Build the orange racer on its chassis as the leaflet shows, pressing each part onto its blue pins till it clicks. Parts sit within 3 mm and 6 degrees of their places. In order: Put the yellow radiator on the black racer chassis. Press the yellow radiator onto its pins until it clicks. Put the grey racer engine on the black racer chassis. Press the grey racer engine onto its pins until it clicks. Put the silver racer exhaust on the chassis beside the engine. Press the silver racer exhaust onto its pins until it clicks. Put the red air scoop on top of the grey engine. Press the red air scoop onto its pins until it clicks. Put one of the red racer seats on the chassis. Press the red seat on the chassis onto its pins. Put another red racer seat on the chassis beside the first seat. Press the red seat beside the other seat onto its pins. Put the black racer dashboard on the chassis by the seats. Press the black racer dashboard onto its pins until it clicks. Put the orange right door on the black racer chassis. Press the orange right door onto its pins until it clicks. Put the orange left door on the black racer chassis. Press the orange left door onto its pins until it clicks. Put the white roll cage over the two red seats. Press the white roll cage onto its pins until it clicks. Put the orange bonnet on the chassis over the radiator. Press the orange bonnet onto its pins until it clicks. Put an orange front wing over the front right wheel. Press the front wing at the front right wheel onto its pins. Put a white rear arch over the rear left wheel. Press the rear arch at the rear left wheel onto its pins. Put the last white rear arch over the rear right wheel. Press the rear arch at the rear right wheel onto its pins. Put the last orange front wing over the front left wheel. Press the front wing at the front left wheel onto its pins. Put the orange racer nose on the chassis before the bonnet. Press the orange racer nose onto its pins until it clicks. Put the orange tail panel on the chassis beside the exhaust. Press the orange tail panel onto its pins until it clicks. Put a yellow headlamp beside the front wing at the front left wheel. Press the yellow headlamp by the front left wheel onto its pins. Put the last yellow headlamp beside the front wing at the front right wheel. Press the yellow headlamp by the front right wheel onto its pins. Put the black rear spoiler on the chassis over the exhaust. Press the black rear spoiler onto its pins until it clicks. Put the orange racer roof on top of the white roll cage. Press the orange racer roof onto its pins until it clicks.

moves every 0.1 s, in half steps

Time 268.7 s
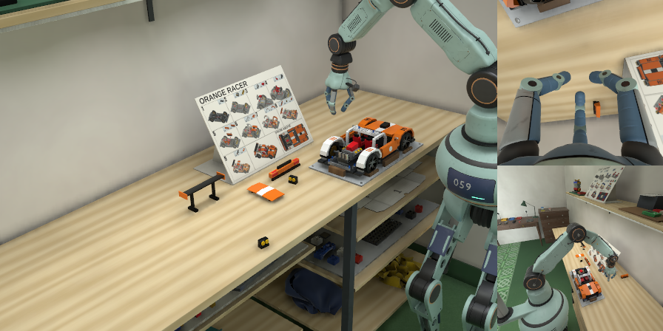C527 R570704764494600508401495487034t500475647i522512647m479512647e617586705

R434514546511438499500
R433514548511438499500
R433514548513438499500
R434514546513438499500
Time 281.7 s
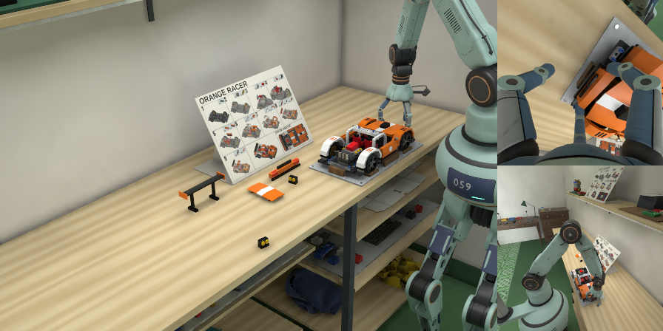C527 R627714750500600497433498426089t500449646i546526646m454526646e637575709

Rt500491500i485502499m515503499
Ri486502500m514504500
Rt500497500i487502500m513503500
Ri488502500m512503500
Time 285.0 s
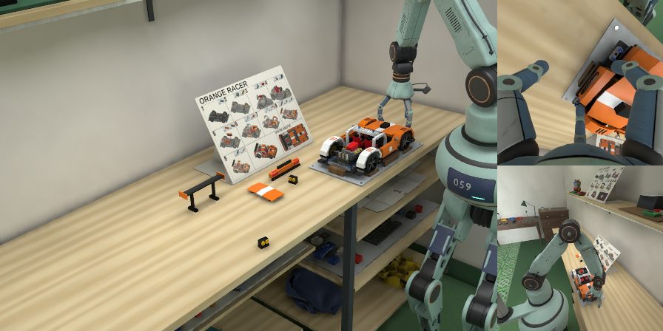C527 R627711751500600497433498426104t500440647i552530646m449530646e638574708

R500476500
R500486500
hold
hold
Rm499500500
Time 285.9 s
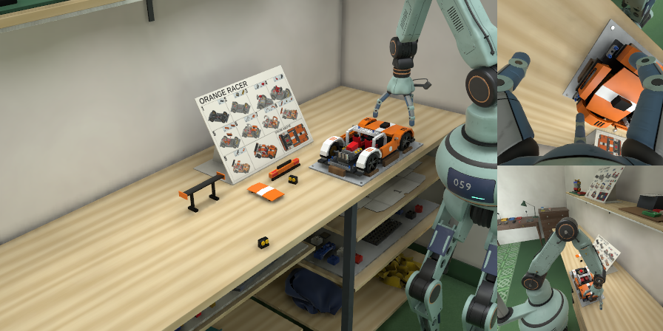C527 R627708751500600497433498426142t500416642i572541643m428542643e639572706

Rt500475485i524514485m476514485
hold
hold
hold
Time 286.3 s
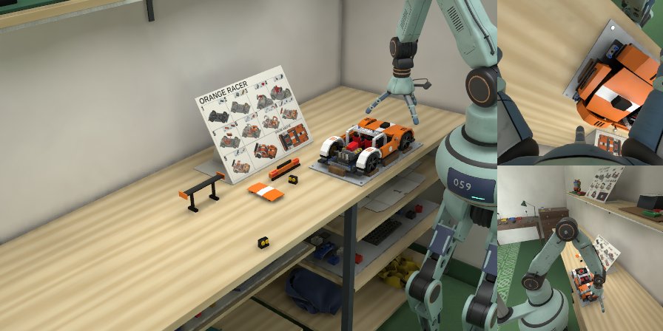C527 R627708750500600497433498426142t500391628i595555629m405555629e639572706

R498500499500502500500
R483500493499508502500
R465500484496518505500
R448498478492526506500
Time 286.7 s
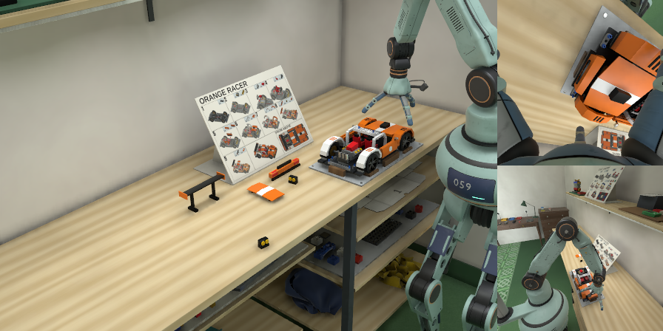C527 R622708748498600495426495433142t500391627i596555629m404555629e638572705

R437498472490532508500
R431498471490534508500
R433498471490534508500
R433498471488534507500
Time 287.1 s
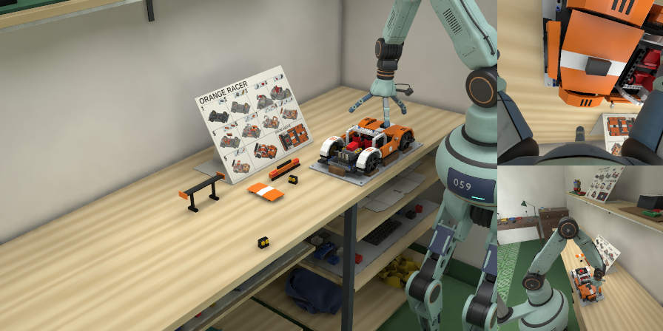C527 R607707741491599489412487454142t500391627i596555629m404555629e633573702

R437498472488532507500
R448498478490526506500
R463498484493518504500
R480500490495510503500
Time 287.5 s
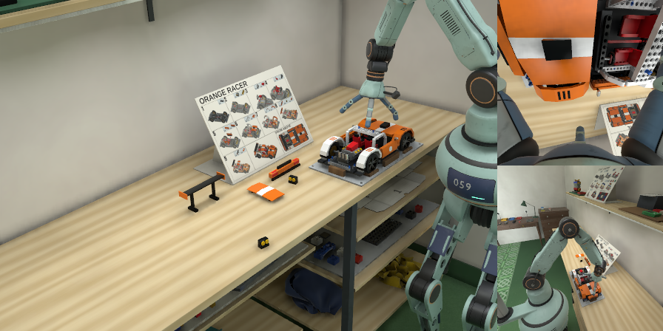C527 R596707737486598485406482471142t500391627i596555629m404555629e629575701

hold
hold
hold
R500510500
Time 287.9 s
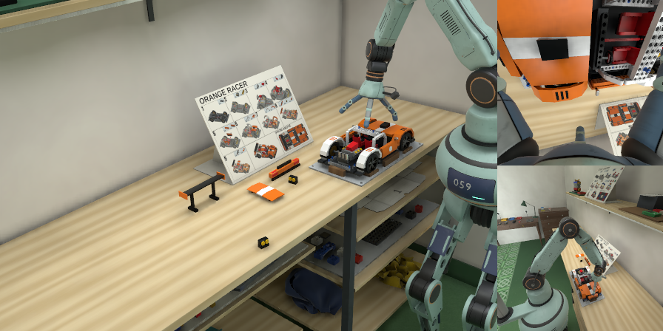C527 R596707737485598484406481472142t500391627i596555629m404555629e628575701

R501518498499498502500
R499516498499498504500
R496510499498500506500
R496508499500500508500
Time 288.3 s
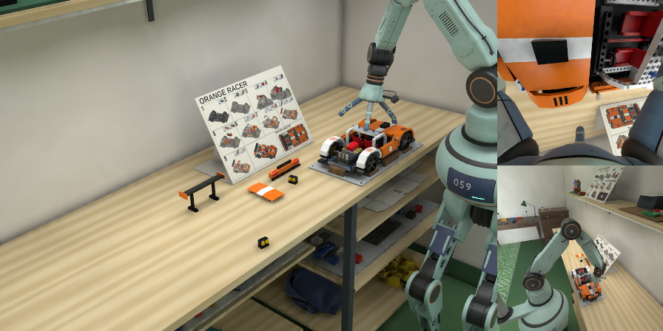C527 R595710736482597483407478472142t500390627i596555628m404555629e628577703

R496508499500500508500
R497512497500500508500
R495514496497500510500
R494514498497500512500i499499501
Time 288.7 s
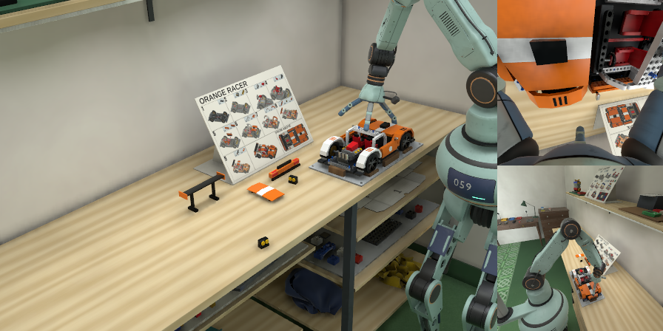C527 R595710736481597485407477472142t500390626i597556628m404555629e628576703

Rt500502501
hold
Ri498499502
R495514496t500503501i497499502
R495516496496500514500
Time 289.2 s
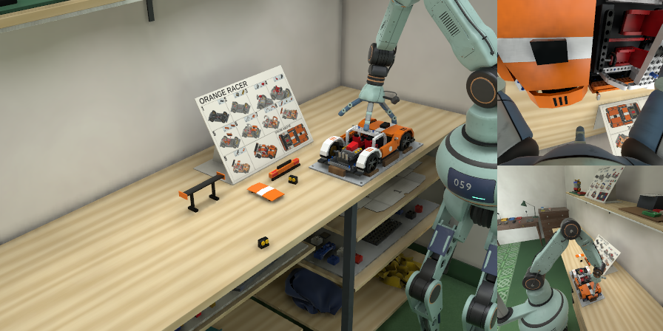C527 R595710736481597485407478472142t500390627i597556627m404555629e627576702

R493520496498500516500i497498502
R491522495497500518500
R491526495497504518500
R491530495497504518500t500503502i499497502
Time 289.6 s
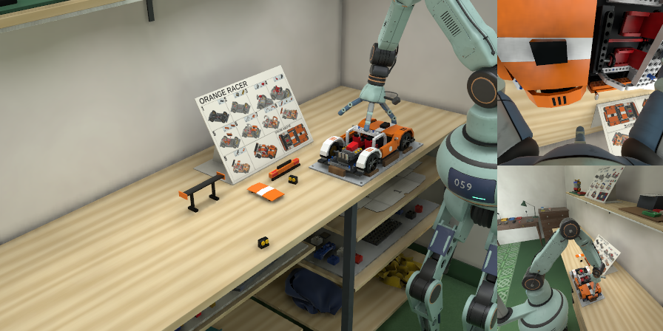C527 R595710736479597486408475469142t500389626i595557629m404555629e628576702

R493534496i499497502
Rt500506503i499497501
hold
Rt500508504
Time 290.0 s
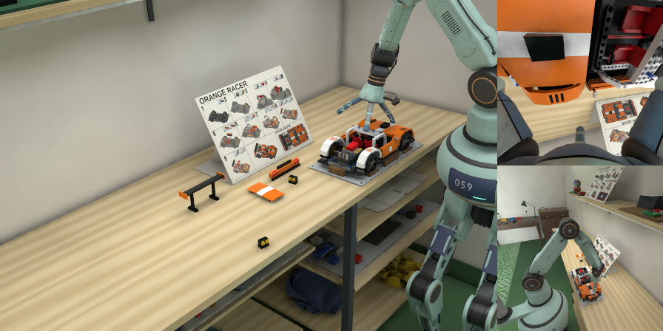C527 R594710736476596488409474468142t500387625i596555628m404555629e628576702

Rt500509504i498498502
R502538494491506510500
Rt500510505i497499502
R506538493
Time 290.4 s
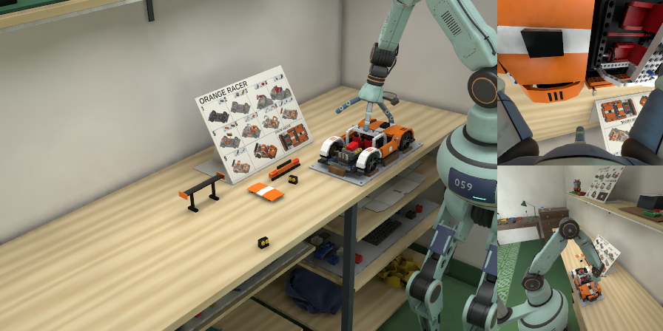C527 R593709737476596489409473468142t500388625i598553627m404555629e628576701

R508538492489506509500t500510505i495500503
Ri495501503
Rt500511505i494501503
hold
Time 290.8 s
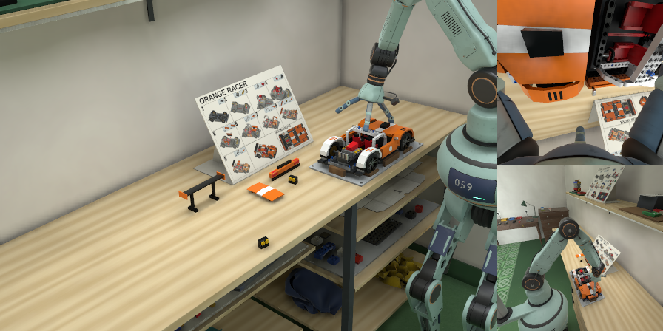C527 R593709737476596489410473467142t500388625i597554628m404555629e628576701

Ri494501503
Rt500511505i494501503
Ri493502504
hold
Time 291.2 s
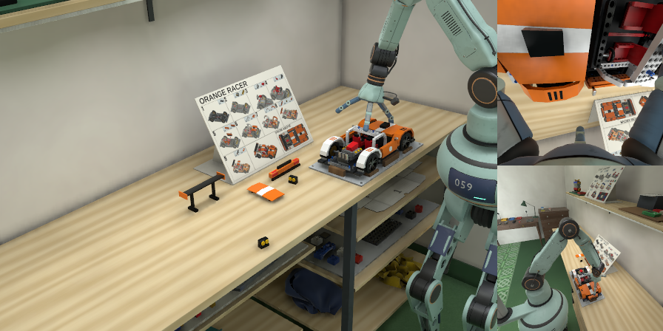C527 R593709737476596489410473467142t500389625i597554628m404555629e628576701

Rt500511506
Ri492501504
Rt500512506
R508540492
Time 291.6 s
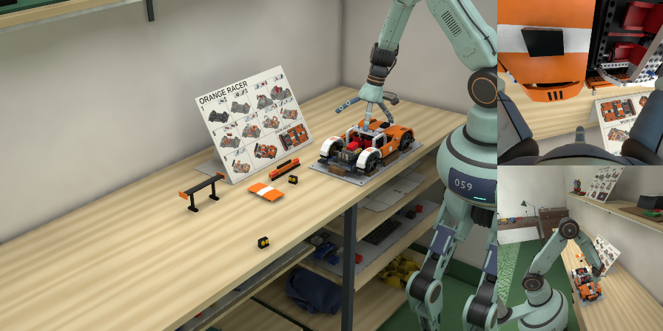C527 R593709737476596489410473467142t500389626i597555628m404555629e628576701

Ri492501504
hold
hold
Rt500513507
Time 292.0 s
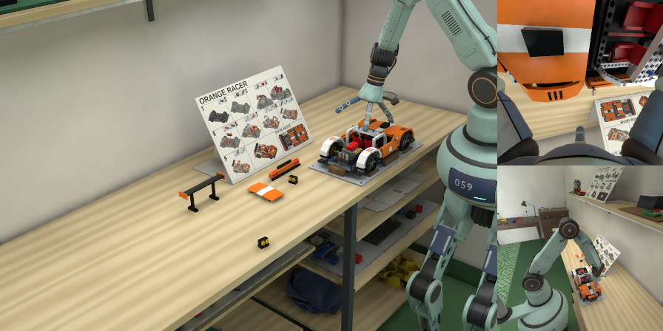C527 R593709737475596489410473467142t500389626i596555628m404555629e628576701

R508540492i491501505
hold
hold
Rt500514507
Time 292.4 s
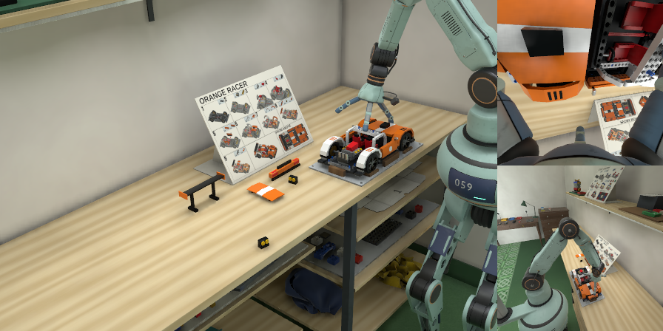C527 R593709737476596489410473467142t500389626i596556628m404555629e628576701

hold
hold
Rt500514508i491500505
hold
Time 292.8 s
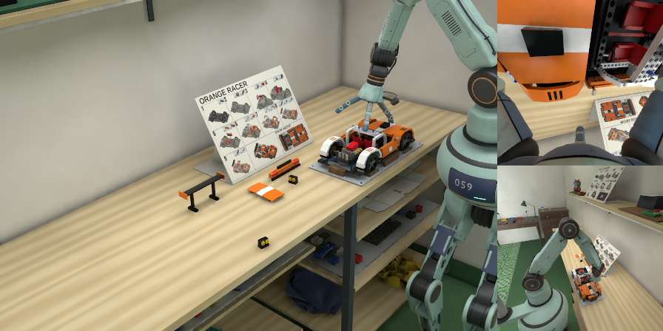C527 R593709737476596489410473467142t500389626i596556628m404555629e628576701

Rt500515508
R508538492488508507500
R512532493487508501500i491499505
R514526494491508495500
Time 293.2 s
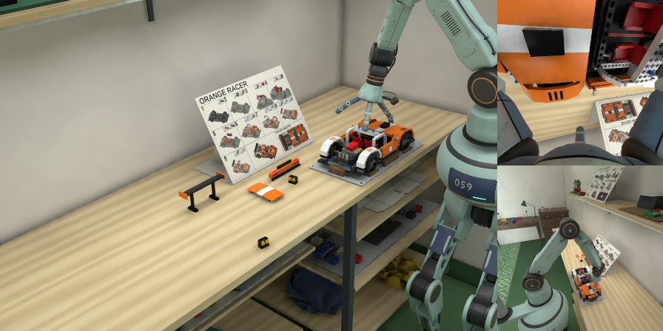C527 R593710737478597488409475467142t500391627i596556628m404555629e627576701

R514516494493508494500
R511502497497506495500
R502482501499506502500t500506504i492496506
R496464499499504502500t500501502i492490507m508495506
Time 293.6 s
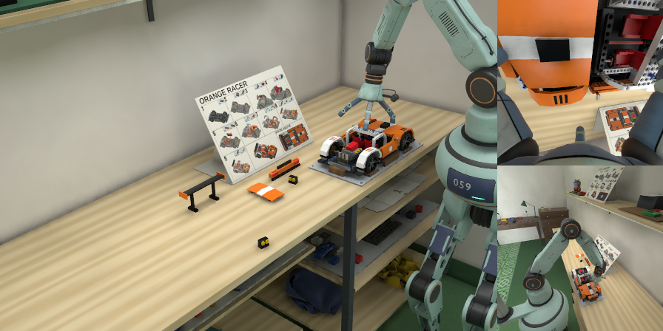C527 R596709737485598483407481470142t500399631i588557632m404555629e628576702

R484458489503492503500t500496499i490489509m512493508
R473460484507480504500t500494497i492490508m510494507
R468472481507474504500i491493508m509495507
R464482480506474502500t500498499i491494507m511494509
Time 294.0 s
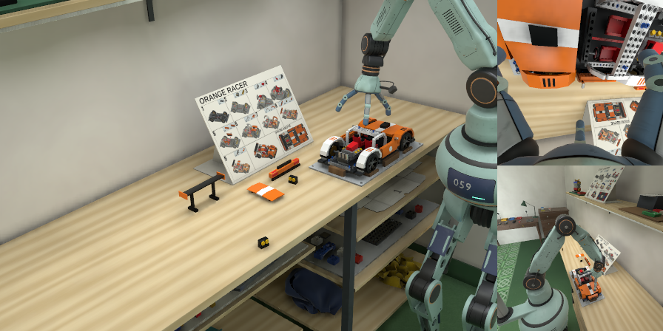C527 R591701733486598485412480457142t500395630i579546641m416549637e629572695

R464484480506474502500i490494505m511494508
R464484480506472502500i490494504m512493507
R466484478506470502500i491495502m512493504
R466486478505472504500i488493501m510494502
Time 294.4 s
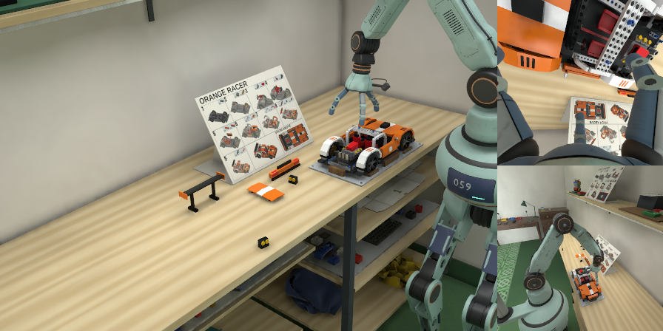C527 R583697729488598487423482439142t500394630i567539647m430541646e627571690

R464486480505472504500i490494500m511493501
R464486480506472502500i491494500m510494500
R464486480506472502500i491495500m510494500
R466486480504472501500i490494500m509495500
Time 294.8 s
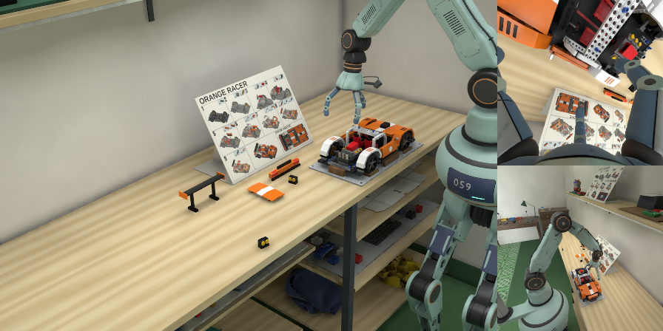C527 R576694725489599488436484425142t500394630i556532647m442534647e625571686

R466488478504472501500i490495500m510495500
R465490478506472502500i490495500m510494500
R465492478506470502500i490494500m510494500
R464494480504470501500i490494500m510494500
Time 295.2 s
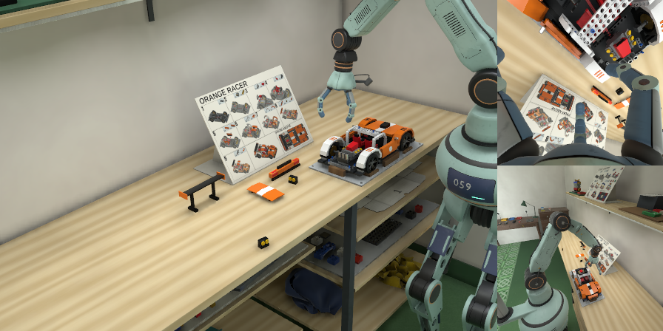C527 R568691719491599490457487411123t500394630i543525647m455526647e623571682

R464496480504472501500i490494500m510494500
R464496480504472501500i489494500m510494500
R465498478504470501500i489494500m511494500
R465500478504470501500i490494500m511494500
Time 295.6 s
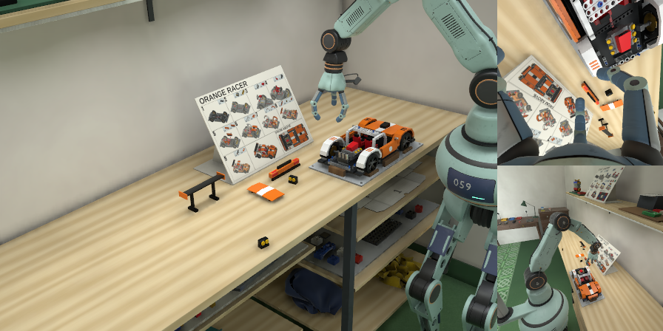C527 R561690715492599491476490404106t500394630i532519647m465520647e619573680

R464502480506472502500i495497500m510494500
R463504477504472501500i496497500m505497500
R463504477504470499500t500505504i497498499m503498499
R464506480504470499500t500515509i483490492m515492493
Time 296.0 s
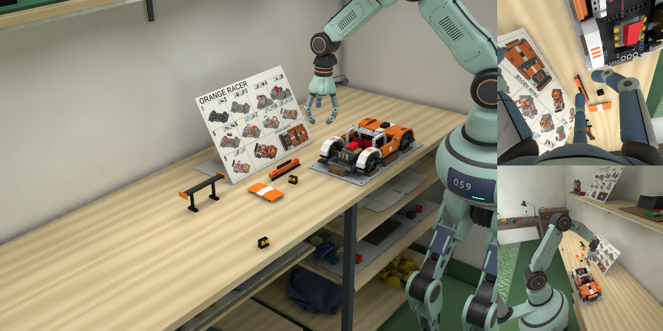C527 R553691710494600493498493400093t500394630i524514647m475514647e615576678

R465508478504472501500t500509508i499500500m501499500
R465510478504472501500t500516511m498501501
R464510480504470501500t500523509
R464510480502470499500t500533507i504502501
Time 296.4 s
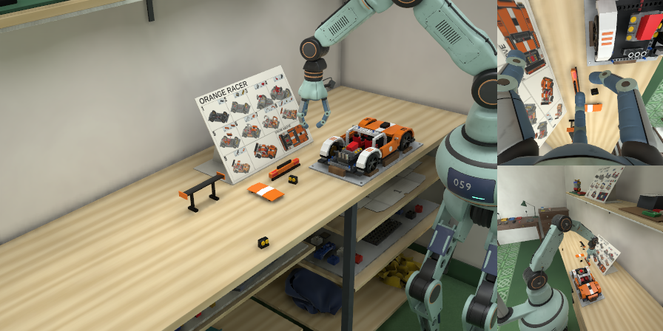C527 R544693705495600495523497403075t500415644i522513646m478513646e610580676

R465510478502472499500t500527502
R465512478504472499500t500521500
R465514478504470501500t500517500
R466518480502470501500t500514500
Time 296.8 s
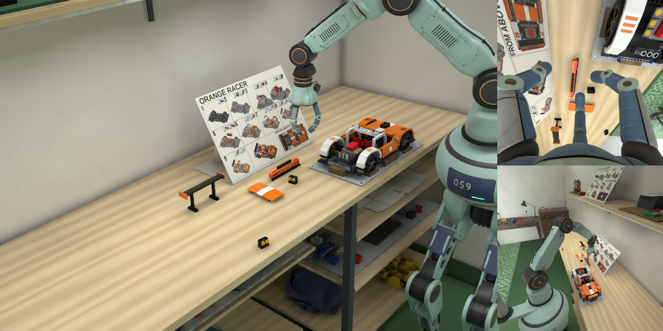C527 R536696701497600497544499410055t500447647i523513647m477513646e605585674

R468526481502468499500t500512500
R469536483502468499500t500512500
R475548485502468499500t500512500
R484556489502470499500t500512500
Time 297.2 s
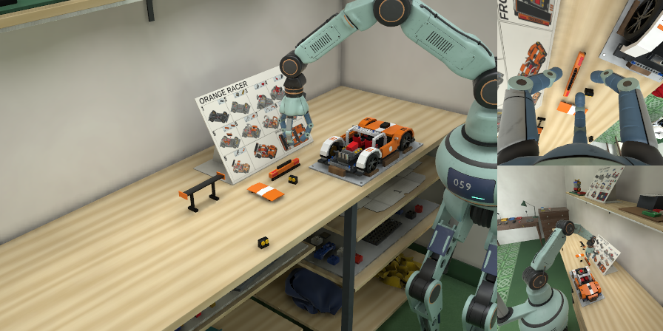C527 R529704697499600499565499424045t500463647i523513647m477513646e598592674

R491554494502476499500t500507498i491495497m509495497
R496542499502484501500t500520492i474485485m526485486
R500522500t500502500i499500500m500500501
Rt500499502i509505504m491505504
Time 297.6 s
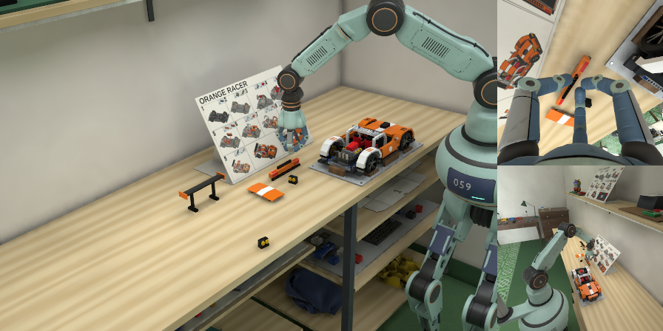C527 R528713696500600500574500433010t500479643i508505639m492505640e595598674

hold
hold
R499522502
R499546502t500504500i496498500m504498500
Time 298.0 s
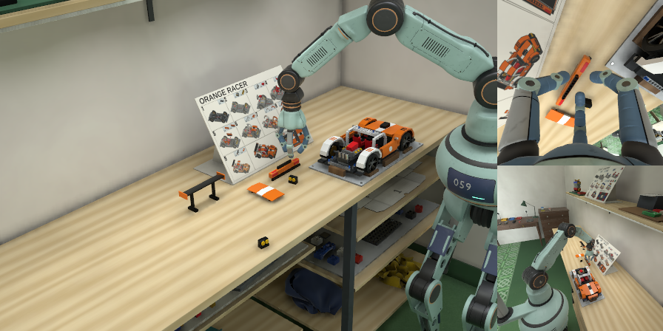C527 R528713696500600500574500433036t500473646i522513647m478513647e594598674

R500552500
R500544500t500504500i495497500
R500526500t500504500i496497500m504497500
R500508500t500504500i496497500m504498500
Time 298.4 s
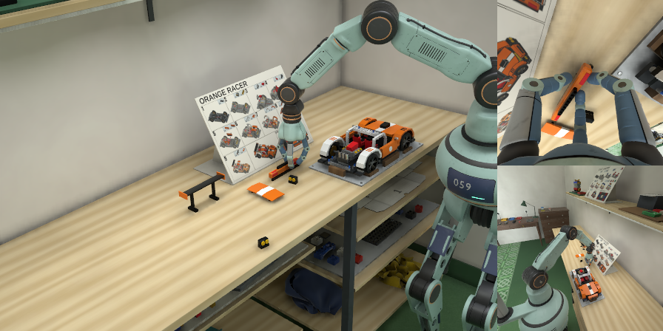C527 R528724696500600500574500432026t500478646i517510647m482510647e591604675

Rt500504500i495497500m504498500
Rt500504500i495498500m504498500
Rt500499500i495497500m504497500
Rt500499500i500500499m505497500
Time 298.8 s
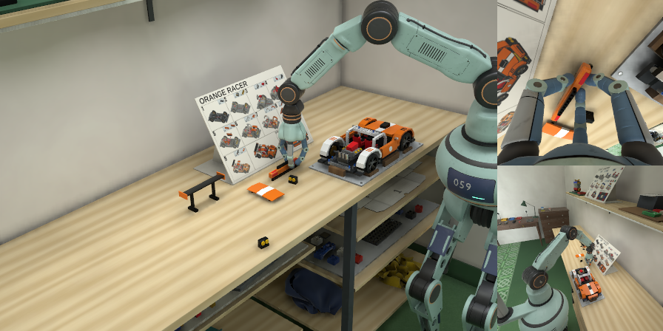C527 R528723696500600500574500432018t500480647i513508647m486509647e591604675

Ri501500499m505496499
Rm505496500
Rm505496499
R500498500m502499499
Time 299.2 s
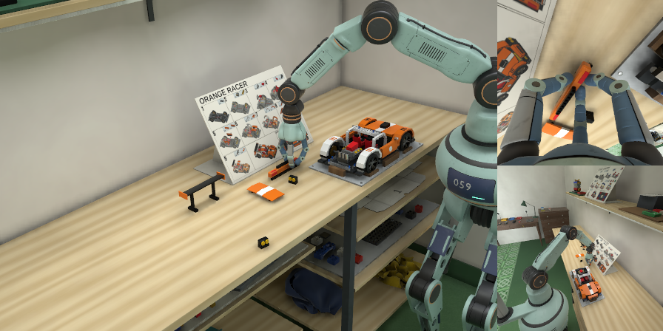C527 R528723696500600500574500432017t500479647i514508646m490506648e591604675

R500480500t500511495i488493493m512492491
R500462500t500521489i477486484m523486482
R500458500t500527484i471483477m529482474
R500462500i478485482m524481478
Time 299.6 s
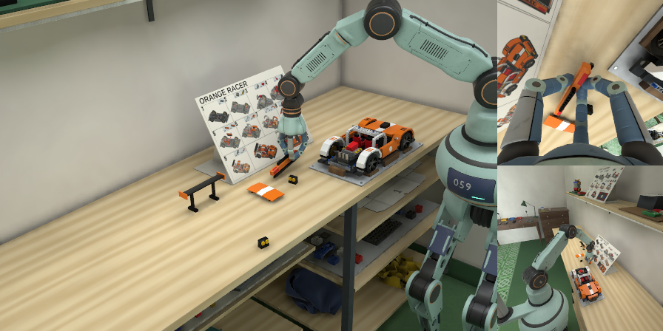C527 R528717696500600500574500432007t500481645i507506643m496506644e593600674

R500478500t500525486i477485481m525482477
hold
R500500500
hold
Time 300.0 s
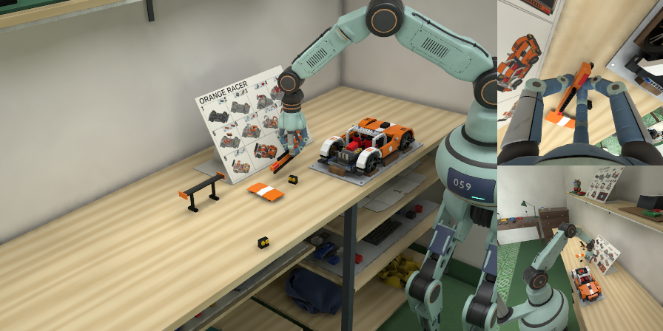C527 R528714696500600500574500432007t500482645i506506643m496506644e594598674

R502498499500504500500
R514496494502516501500
R529494485502530501500
R543490479503546503500
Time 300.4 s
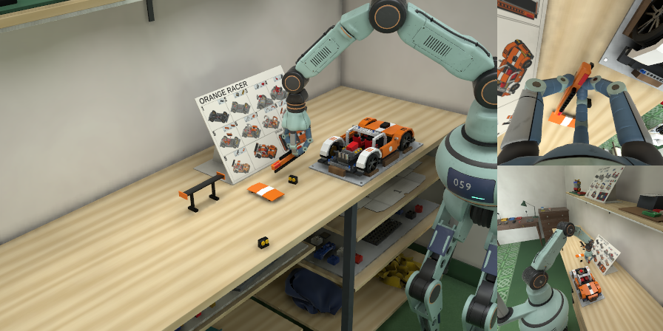C527 R533713694499600501561501421007t500482645i506506643m496506644e596595672

R553486473503558503500
R558484470503564505500
R558486470505566505500
R558486470503564505500
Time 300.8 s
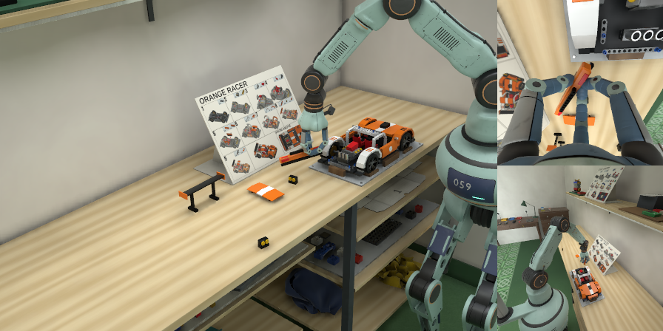C527 R545710688497600505517506402007t500482645i506506643m496506644e604585667

R558486470503564505500
R560486471502566507500
R560486471502566507500
R558486470500564506500
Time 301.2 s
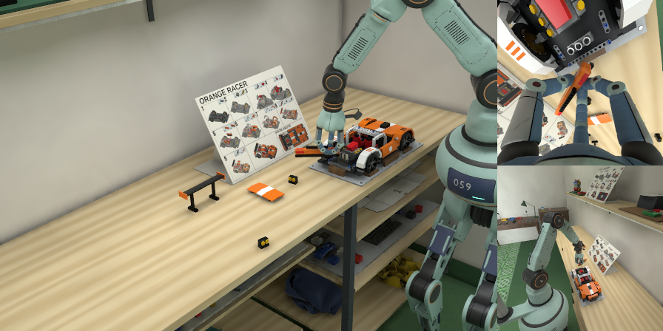C527 R558707681495599509468507405007t500482645i506506643m496506644e612576661

R558486470500564508500
R553488473500560508500
R546492475500552508500
R531512484501536504500
